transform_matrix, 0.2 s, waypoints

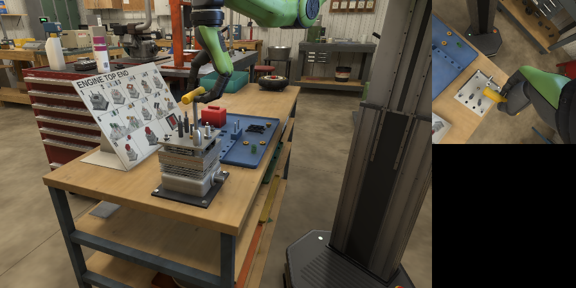R 633 -173 1096, 37 -45 -81, -49 65 -58, 14, tips 15 31 124, 20 60 125, 4 60 125, -13 58 121. Base. Camera 958 321 1240, -55 -72 -42, -79 61 -1
matrix: -0.792 -0.488 0.366 0.633 -0.610 0.652 -0.451 -0.173 -0.018 -0.580 -0.814 1.096; gripper: 0.014; thumb: 0.015 0.031 0.124; index: 0.020 0.060 0.125; middle: 0.004 0.060 0.125; ring: -0.013 0.058 0.121
base: 0.000 0.000 0.000

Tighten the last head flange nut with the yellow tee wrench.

matrix: -0.958 -0.229 0.170 0.633 -0.285 0.786 -0.549 -0.171 -0.008 -0.574 -0.819 1.095; gripper: 0.000; thumb: 0.016 0.047 0.119; index: 0.020 0.052 0.123; middle: 0.004 0.055 0.123; ring: -0.012 0.056 0.121
